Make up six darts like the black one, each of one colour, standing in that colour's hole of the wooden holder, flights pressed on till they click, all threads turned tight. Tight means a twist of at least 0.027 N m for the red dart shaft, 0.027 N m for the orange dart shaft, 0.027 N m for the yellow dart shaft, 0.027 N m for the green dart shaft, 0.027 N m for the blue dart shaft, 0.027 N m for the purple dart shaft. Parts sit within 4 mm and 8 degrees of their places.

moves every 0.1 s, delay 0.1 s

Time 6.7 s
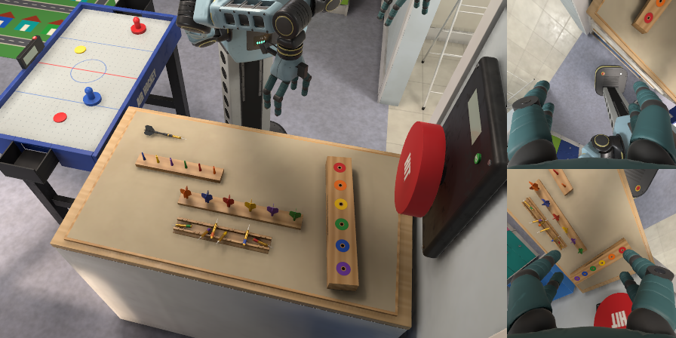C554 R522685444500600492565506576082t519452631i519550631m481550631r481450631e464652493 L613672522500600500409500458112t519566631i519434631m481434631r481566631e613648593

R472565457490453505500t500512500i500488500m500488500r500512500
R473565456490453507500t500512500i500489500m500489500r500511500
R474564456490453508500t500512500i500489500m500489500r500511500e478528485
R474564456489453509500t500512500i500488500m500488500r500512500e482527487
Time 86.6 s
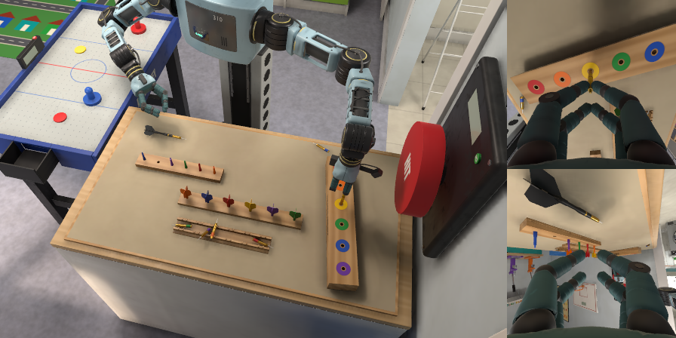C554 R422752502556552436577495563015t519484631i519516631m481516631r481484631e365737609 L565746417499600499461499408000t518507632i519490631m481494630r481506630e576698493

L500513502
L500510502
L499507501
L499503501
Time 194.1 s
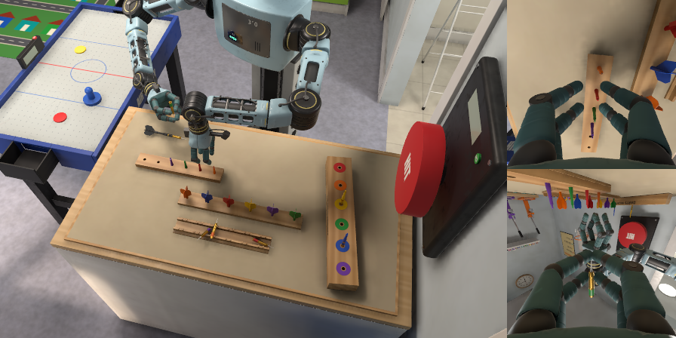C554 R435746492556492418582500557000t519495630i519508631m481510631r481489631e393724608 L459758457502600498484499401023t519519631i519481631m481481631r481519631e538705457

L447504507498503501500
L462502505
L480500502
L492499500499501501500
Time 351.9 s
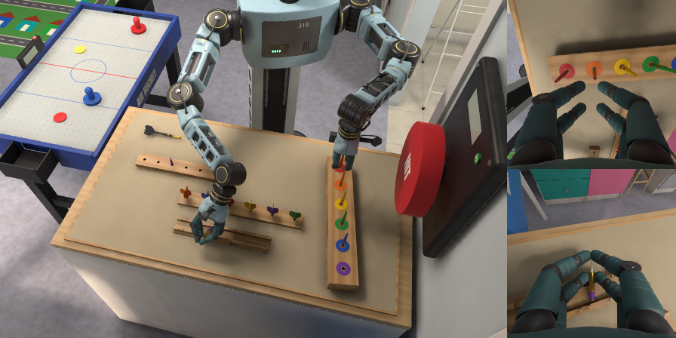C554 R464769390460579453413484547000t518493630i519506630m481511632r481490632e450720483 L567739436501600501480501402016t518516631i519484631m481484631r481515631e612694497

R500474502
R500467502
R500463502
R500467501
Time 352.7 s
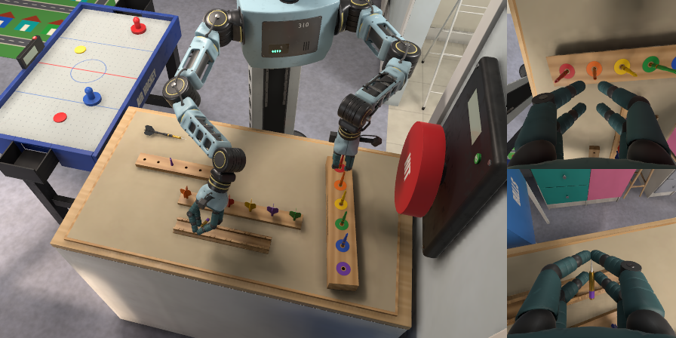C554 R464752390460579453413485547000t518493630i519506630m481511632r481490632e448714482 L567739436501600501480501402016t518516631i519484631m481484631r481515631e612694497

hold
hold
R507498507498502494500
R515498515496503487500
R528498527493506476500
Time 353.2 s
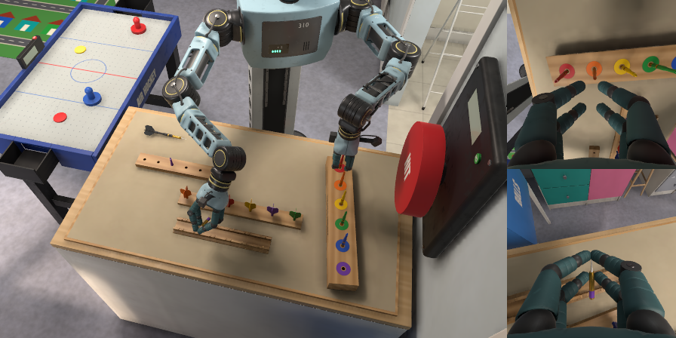C554 R466752390463580453413488548000t518493630i519506630m481511632r481490632e448714482 L567739436501600501480501402016t518516631i519484631m481484631r481515631e612694497

R539497537492509466500
R548497545493512458500
R554498549495513453500
R557500550498513451500
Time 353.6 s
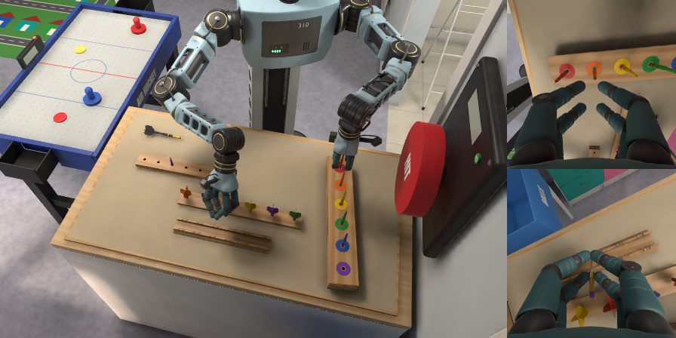C554 R479751402490584447422526557000t518493630i519506630m481511632r481490632e438719488 L567739436501600501480501402016t518516631i519484631m481484631r481515631e612694497

R558501550501513450500
R560502550506512449500
R561503550509511449500
R563504550513509450500i500497499
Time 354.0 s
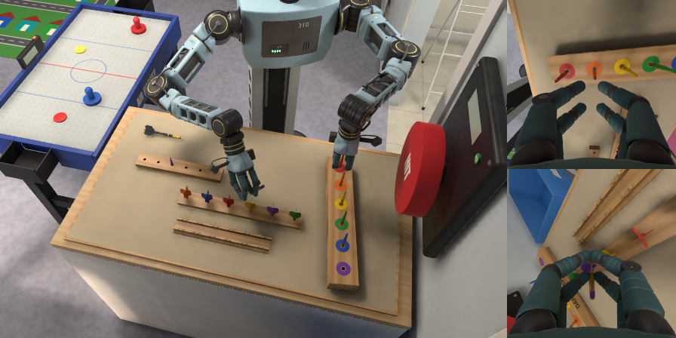C554 R500752419530579446458562567000t518493630i519506630m481511632r481490632e430726498 L567739436501600501480501402016t518516631i519484631m481484631r481515631e612694497

R564505550516508451500e501533527
R566505549520506451500e509537526
R567505550523504452500
R569504550526501454500
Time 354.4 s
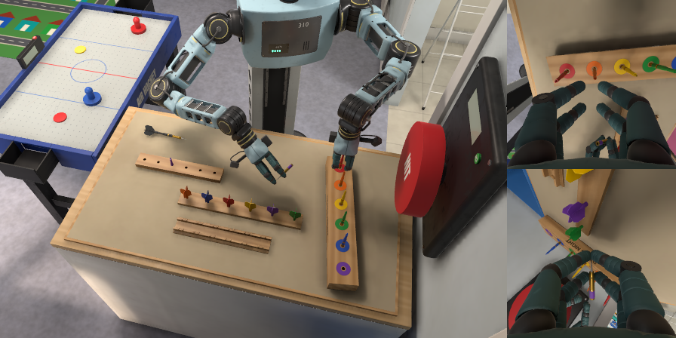C554 R523753435566560455501560580000t518493630i519506631m481511632r481490632e430737507 L567739436501600501480501402016t518516631i519484631m481484631r481515631e612694497

R569503550527498456500
R568502549528496458500
R564501546528495462500
R552500537524494470500
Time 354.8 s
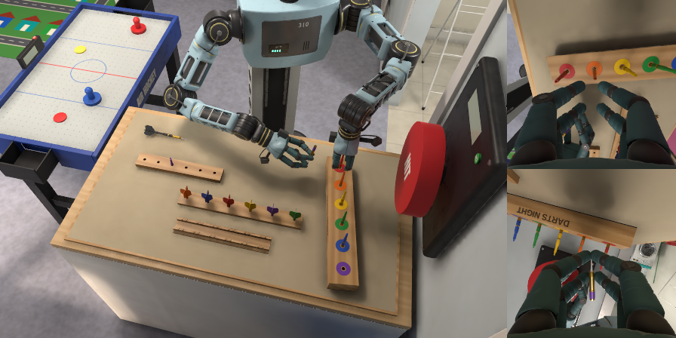C554 R547754451590531471522525594000t518493630i519506631m481511632r481490632e438750515 L567739436501600501480501402016t518516631i519484631m481484631r481515631e612694497

R538500527518495478500
R521500516510497487500
hold
hold
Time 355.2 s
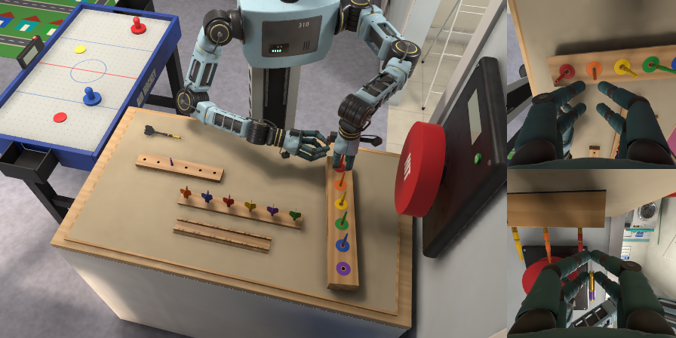C554 R559754460597512480520501598000t518493630i519506631m481511632r481490632e448758520 L567739436501600501480501402016t518516631i519484631m481484631r481515631e612694497

R501499502
hold
hold
hold
R493499500
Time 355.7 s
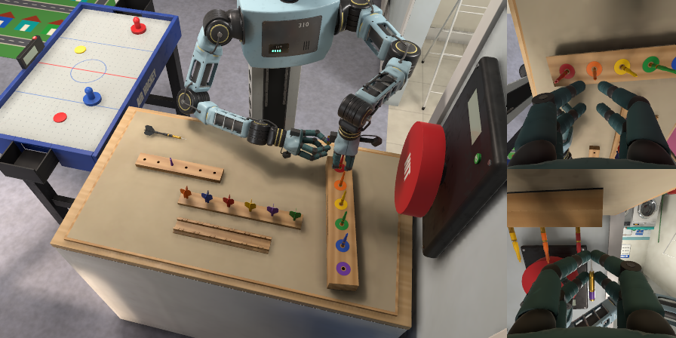C554 R560754460597512480520501598000t518493630i519506631m481511632r481490632e448758520 L567739436501600501480501402016t518516631i519484631m481484631r481515631e612694497

R484498498
R470497496
R458496494
R450495492
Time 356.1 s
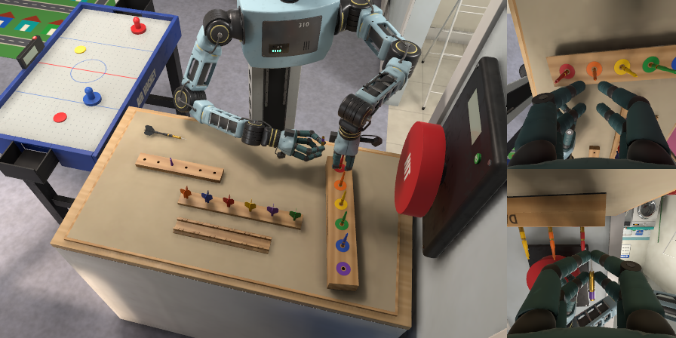C554 R553753459597512480520501598000t518493630i519506631m481511632r481490632e445757522 L567739436501600501480501402016t518516631i519484631m481484631r481515631e612694497

R449495492500499500500
R458496494
R470497496
R483498498
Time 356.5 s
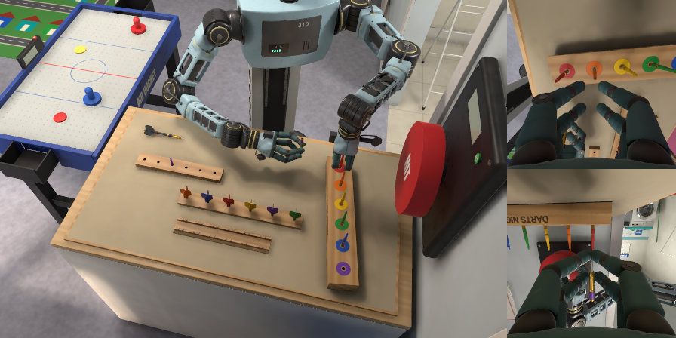C554 R537752457597512481520500598000t518493630i519506631m481511632r481490632e436753526 L567739436501600501480501402016t518516631i519484631m481484631r481515631e612694497

hold
hold
hold
hold
B500499494
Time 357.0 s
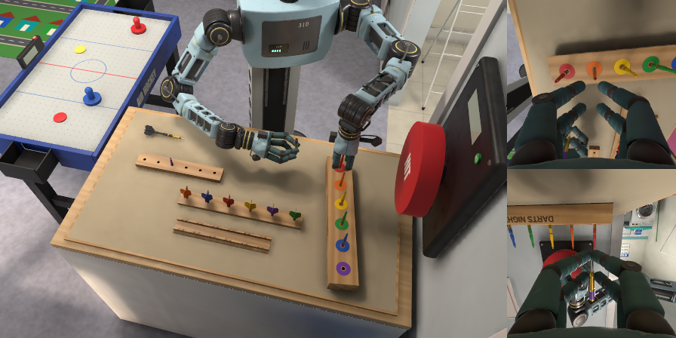C554 R534752456597512481519501598000t518493630i519506631m481511632r481490632e434752527 L567739436501600501480501402016t518516631i519484631m481484631r481515631e612694497

B499496484
B498493472
B497490461
B496488450
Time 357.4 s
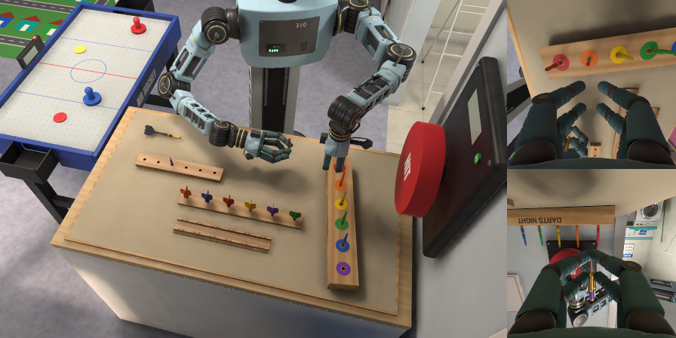C554 R526752456596512475525501597000t518493630i519506631m481511632r481490632e430752532 L558740434501600501475501403016t518516631i519484631m481484631r481515631e607694493

B495486441
B495485433
B495483427
B494482423
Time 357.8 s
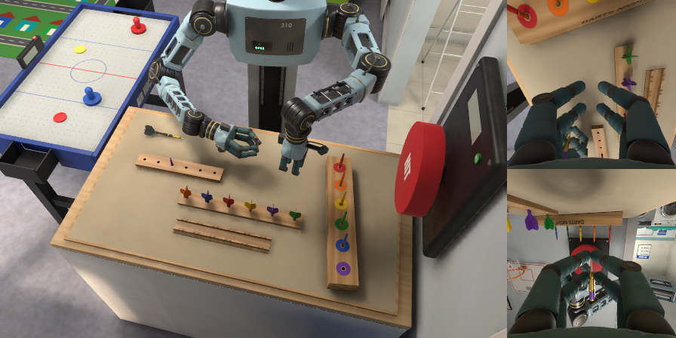C554 R499752460590512458542501591000t518493630i519506631m481511632r481490632e419752550 L526739433501600501458501409016t518516631i519484631m481484631r481515631e587694483

B493482421
B493482420
B494482421
B494482424
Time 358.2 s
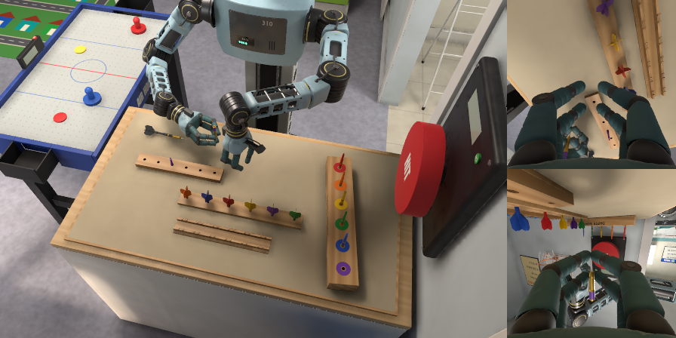C554 R466752472578512438562501579000t518493630i519506631m481511632r481490632e410752578 L486739439502600500438501422016t518516631i519484631m481484631r481515631e558694474

B494483428
B495484434
B496487442
B496489452
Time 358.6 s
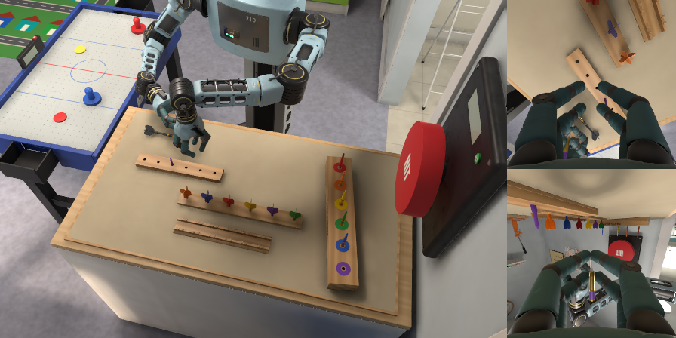C554 R440752489564512424577500564000t518493630i519506631m481511632r481490632e407752605 L453739452502600500423501436016t518516631i519484631m481484631r481515631e529694471

B497491462
B498493473
B499497485
hold
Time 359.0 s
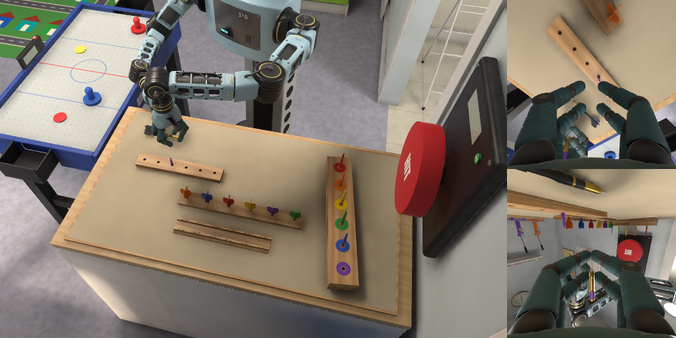C554 R429752499555512418583500556000t518493630i519506631m481511632r481490632e407752620 L438739461502600500417501444016t518516631i519484631m481484631r481515631e513694473

hold
hold
hold
hold
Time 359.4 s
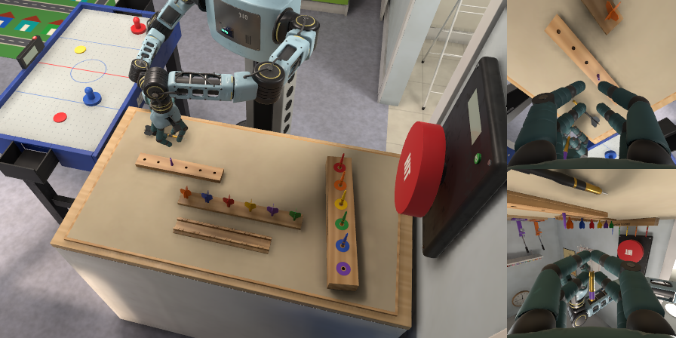C554 R429752499555512418583501556000t518493630i519506631m481511632r481490632e408752620 L438740461501600500417501444016t518516631i519484631m481484631r481515631e512694473

L498505501500492500500t500503500i500497500m500496500r500504500
L495512500500481501500
L489523499501465501500i500497500
L484532499501451501500
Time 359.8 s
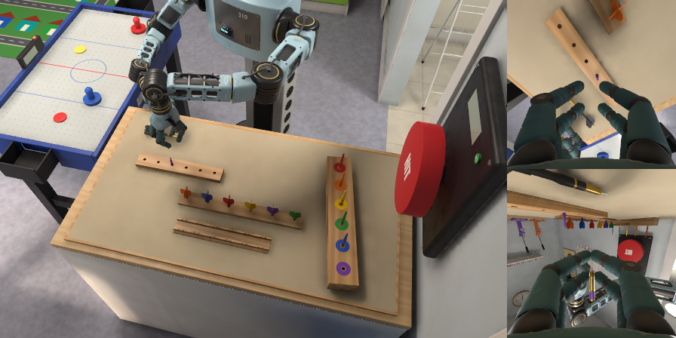C554 R429752499555512418583500556000t518493630i519506631m481511632r481490632e408752621 L436742461501600500425501434021t518519631i519482631m481481631r481518631e511695473

L482538498502442501500
L483539498502441501500
L487532498502450500500e484514512
L492523499501463500500e488509509
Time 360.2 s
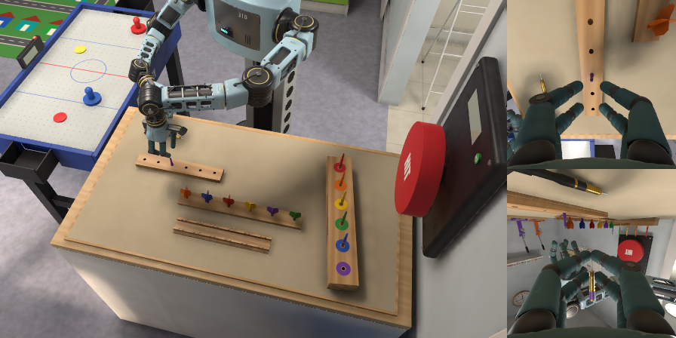C554 R429752499555512417583500556000t518493630i519506631m481511632r481490632e408752621 L430755461500600503480503402022t518519631i519481631m481481631r481519631e506701477

L496513499500479500500e493504506
Le498503503
L501501500500497501500
hold
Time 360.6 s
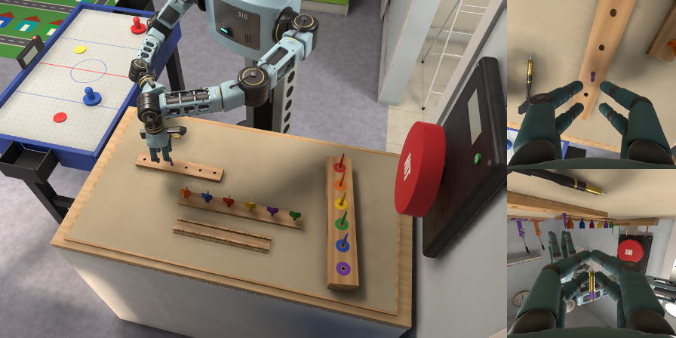C554 R429752499555512418583500556000t518493630i519506631m481511632r481490632e408752621 L428759460499600504506504400022t518519631i519481631m481481631r481519631e503703479

hold
hold
L501503501499500500500
L502508501498500500500
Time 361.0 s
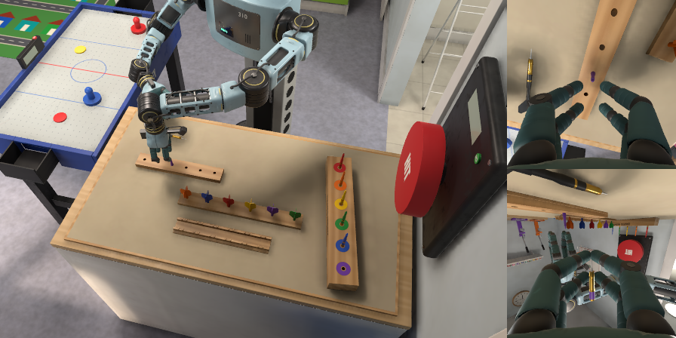C554 R429752499555512418583500556000t518493630i519506631m481511632r481490632e408752621 L428759460499600504506504400022t518519631i519481631m481481631r481519631e503704479

L502514501497500500500
L502517500497500500500
L502516500
L501513500
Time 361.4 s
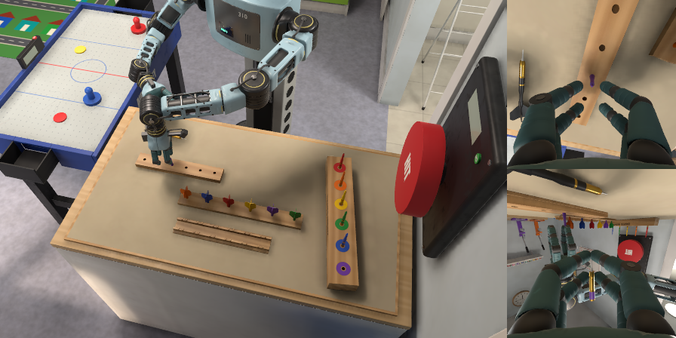C554 R429752499555512418583500556000t518493630i519506631m481511632r481490632e408752621 L428764460499600501506501400022t518519631i519481631m481481631r481519631e503705479

L501508501499500500500
hold
hold
hold
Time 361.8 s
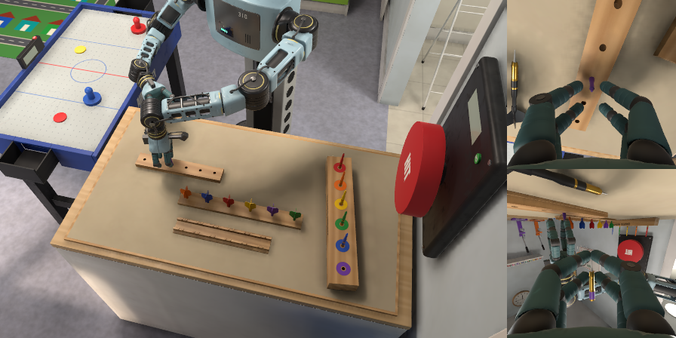C554 R429752499555512418583500556000t518493630i519506631m481511632r481490632e408752621 L428767460499600500506500400022t518519631i519481631m481481631r481519631e503707479

L502499500
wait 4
Lt500496500i500505500m500504500r500496500
L502499500
Lt500496500
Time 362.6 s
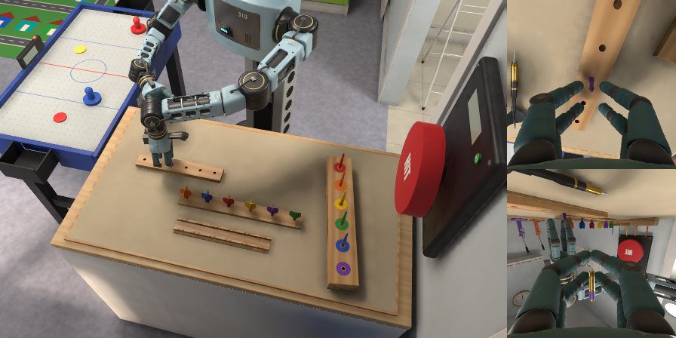C554 R429752499555512418583500556000t518493630i519506631m481511632r481490632e408752621 L428767460499600500506500400019t518517631i519482631m481482631r481518631e503707479

Lt500496500i500505500m500504500r500496500
Lt500496500i500505500m500504500r500496500
Lt500496500i500505500m500504500
Lt500496500i500505500m500504500r500496500
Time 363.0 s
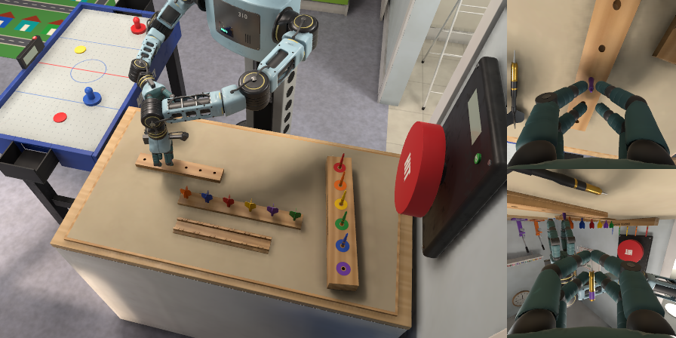C554 R429752499555512418583500556000t518493630i519506631m481511632r481490632e408752621 L428767460499600500506500400008t518512631i519488631m481486631r481513631e504707479

Lt500496500i500505500m500504500r500496500
Lt500496500i500502500m500504500
Lt500501500i500500499m500504501r500496501
Lm500504501r500496501
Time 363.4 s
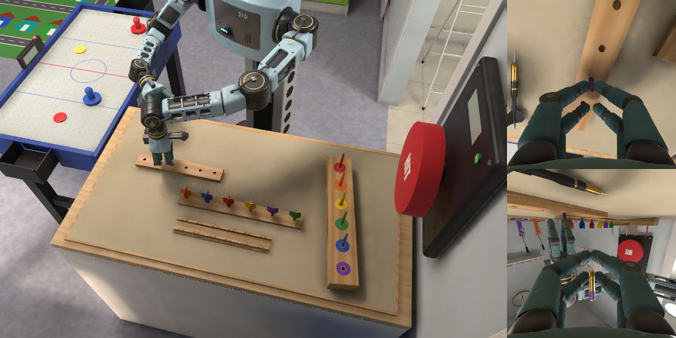C554 R429752499555512418583500556000t518493630i519506631m481511632r481490632e408752621 L429767460499600500506500400003t518510631i519490632m481491631r481509631e504707479

Li500500499m500504500r500496500
R504500498 Lt500496499i500505498m500504498r500496498
R510500495 Lt500490496i500514494m500512493r500489493
R520501488501500501500 Lt500485494i500521490m500519489r500481489
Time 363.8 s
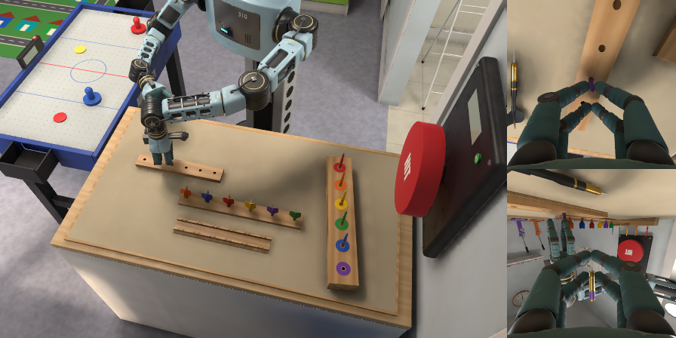C554 R429752499555512418583501556000t518493630i519506631m481511632r481490632e408752620 L428767460499600500506500400003t518510631i519490631m481494631r481507631e503707479

R530502481503500501500 Lt500486493i500522488m500520488r500480488
R539503476504500502500 Lr500481489
R543503473504500502500
R540503476503500502500
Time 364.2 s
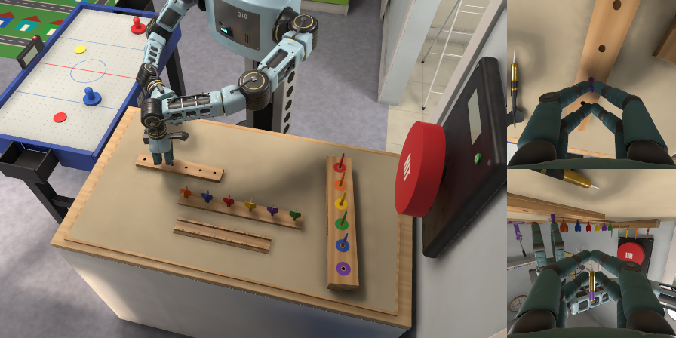C554 R439753492555515418583500556000t518493630i519506631m481511632r481490632e408753615 L428767460499600500506500400000t518508630i519492630m481495630r481506630e504707479

R531502481
R520501488
R511500494501500501500
hold
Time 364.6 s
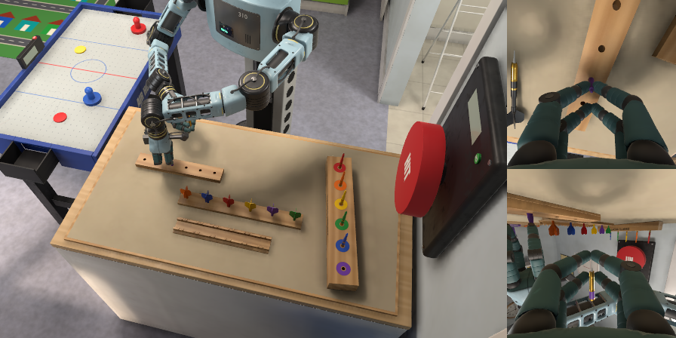C554 R449754486555518418583500556000t518493630i519506631m481511632r481490632e409755606 L429767460499600500506500400000t518508630i519492630m481495630r481506630e504707479

hold
hold
hold
L502490501
L502481501
